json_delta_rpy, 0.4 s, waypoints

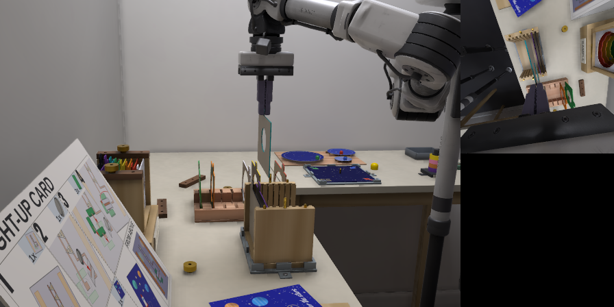R 574 131 313, 0 0 -100, 96 28 0, 1. Base. Camera 455 1110 454, 19 -95 -24, -98 -19 1

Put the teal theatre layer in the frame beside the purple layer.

{"arm": {"position": {"x": -15.5, "y": 32.7, "z": -33.9}, "rotation": {"roll": 0.1, "pitch": 0.2, "yaw": 0.0}, "grip": 0.00}, "base": {"forward": 0.0, "left": 0.1, "turn_left": 0.0}}
